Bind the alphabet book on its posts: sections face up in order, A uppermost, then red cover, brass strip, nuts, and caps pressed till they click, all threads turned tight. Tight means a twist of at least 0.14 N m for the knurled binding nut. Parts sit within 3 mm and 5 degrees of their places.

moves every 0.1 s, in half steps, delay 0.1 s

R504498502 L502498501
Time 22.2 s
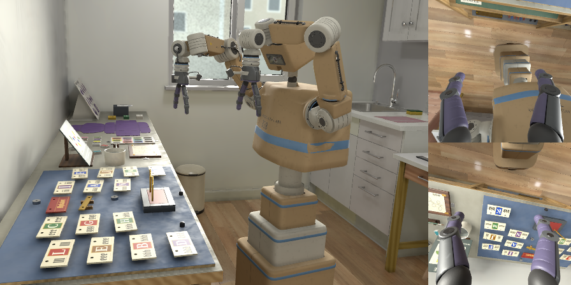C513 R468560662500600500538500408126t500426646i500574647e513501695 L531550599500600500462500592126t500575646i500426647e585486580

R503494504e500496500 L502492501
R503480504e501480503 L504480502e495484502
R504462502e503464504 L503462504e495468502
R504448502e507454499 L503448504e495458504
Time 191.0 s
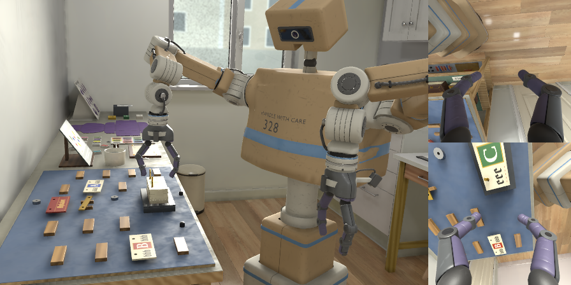C513 R460592541500600501600500498068t500457646i500542647e455505591 L565593442500600500522500402068t500543646i500458647e617506436

hold
hold
hold
hold
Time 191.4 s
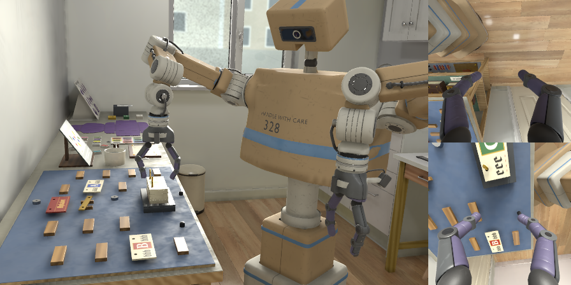C513 R461592539500600500600500499068t500457646i500542647e455505590 L568592442500600500524500403068t500543646i500458647e618506436

hold
hold
R502504487498498499500
R500512469496494500500
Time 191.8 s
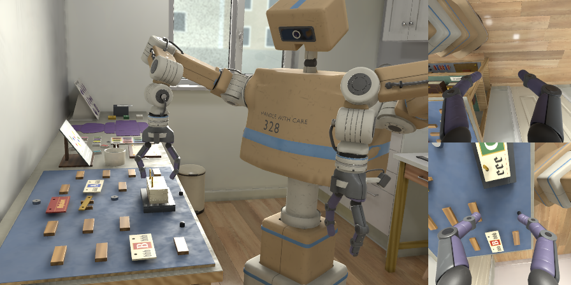C513 R461593538500600500600500500068t500457646i500542647e455505589 L568592442500600500524500403068t500543646i500458647e618506436

R499524441494490499500
R496532419492486498500
R496538408489484499500
R497540402487484498500
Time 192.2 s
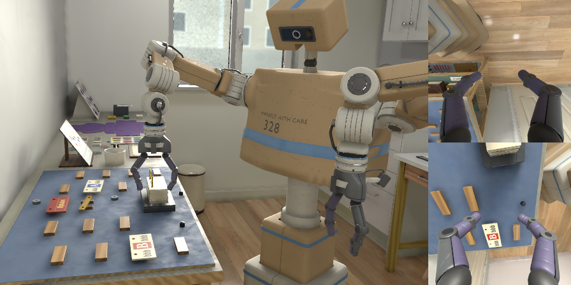C513 R460600523502600495600498509068t500457646i500542647e457510577 L567593442500600500524500403068t500543646i500458647e618506436

R497542402487484500500
R497542402487484500500
R497540402487484500500
R497538406488486501500
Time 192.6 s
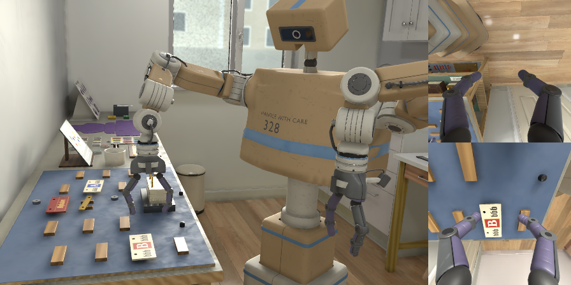C513 R459609501504599488598498521068t500457646i500542647e464519561 L568593442500600500524500403068t500543646i500458647e618505436

R497528431490488502500
R501516455492492503500
R499506479
hold
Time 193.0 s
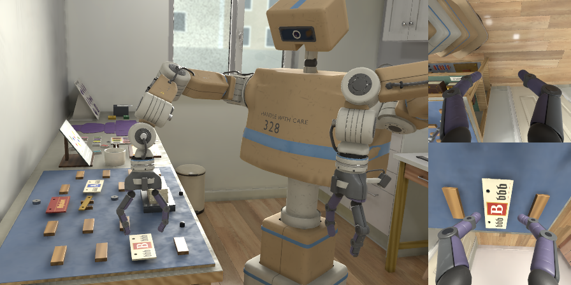C513 R458613490505599484596500527068t500457646i500542647e470525553 L568593441500600500524500403068t500543646i500458647e618505436

R501498503498500499500
hold
hold
R498506504
